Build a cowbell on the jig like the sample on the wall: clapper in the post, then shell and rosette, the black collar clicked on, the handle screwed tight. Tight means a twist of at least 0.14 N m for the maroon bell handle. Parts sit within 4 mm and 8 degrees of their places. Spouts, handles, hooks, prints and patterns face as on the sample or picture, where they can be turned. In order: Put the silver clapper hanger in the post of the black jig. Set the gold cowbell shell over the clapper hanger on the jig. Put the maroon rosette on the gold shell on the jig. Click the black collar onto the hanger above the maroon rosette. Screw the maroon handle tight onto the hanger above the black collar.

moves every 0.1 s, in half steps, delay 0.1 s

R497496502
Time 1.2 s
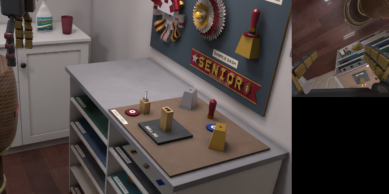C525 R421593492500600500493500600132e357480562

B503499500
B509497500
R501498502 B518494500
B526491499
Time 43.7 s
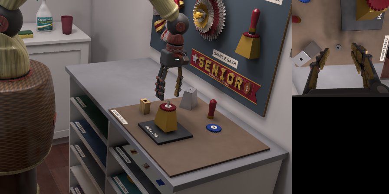C525 R536658591499600499412499452067e462517578

R498522508
R497508502
hold
hold
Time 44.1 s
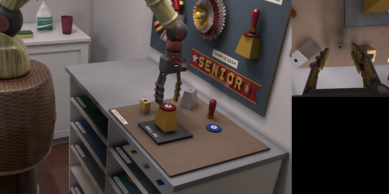C525 R536662593500600500412500452067e463519579

hold
R499510498500500500473
R499522498
R496532498
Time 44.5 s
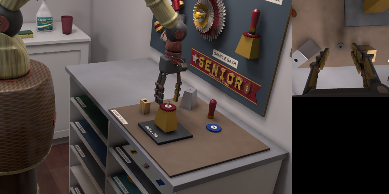C525 R536664593500600500412500452067e464520579

R499530498502500499500
R496524498
R499512498
R496504498
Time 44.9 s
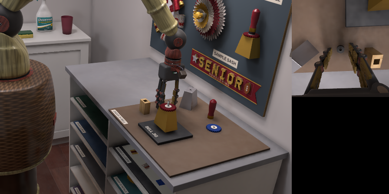C525 R536671593500600500412500452042e466524579

R496500498
hold
hold
R499496498500500500460
hold
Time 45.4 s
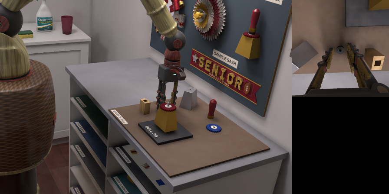C525 R536671593500600500412500452040e467524579

hold
hold
hold
hold
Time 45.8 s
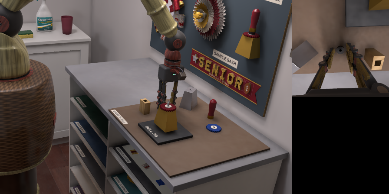C525 R536671593500600500412500452029e467524579

hold
hold
hold
hold
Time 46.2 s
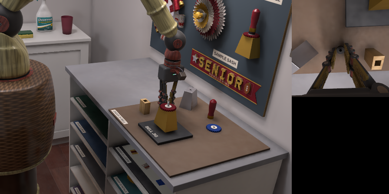C525 R536671593500600500412500452022e467524579

R498488497
R497472495
R497448483
R498428466
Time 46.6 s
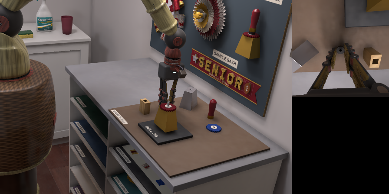C525 R536666592500600500412500452022e464520578

R496418448
R496418437
R494422430
R493428424
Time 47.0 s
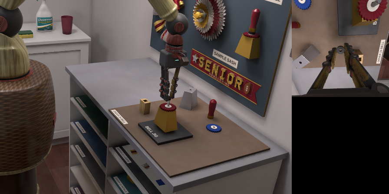C525 R535649579500600501412501452022e456510571

R494434419
R493440413
R492454415
R493470422
